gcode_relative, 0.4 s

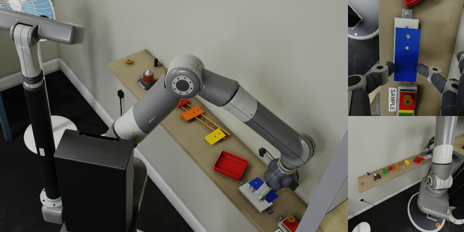R 116 -530 964, 12 9 -99, 73 -69 3, 40, tips 0 -33 175, 30 101 174, 0 30 177, -30 101 174. Base. Camera -862 -267 2268, 69 6 -72, 17 -98 8

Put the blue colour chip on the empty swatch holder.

G91 G1 X8.7 Y10.0 Z-12.0 A1.5 B-1.5 C-0.1 S24.8
